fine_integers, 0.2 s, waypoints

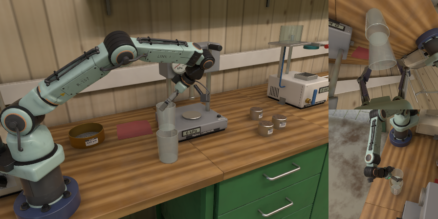R 335 -246 221, -1 64 -77, -100 -1 0, 64. Camera -364 -526 510, 85 35 -38, 36 -93 -5
33508,-24590,22074,-18242,18123,6644,6402

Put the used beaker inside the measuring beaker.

33526,-24658,21674,-18240,18124,6630,6137
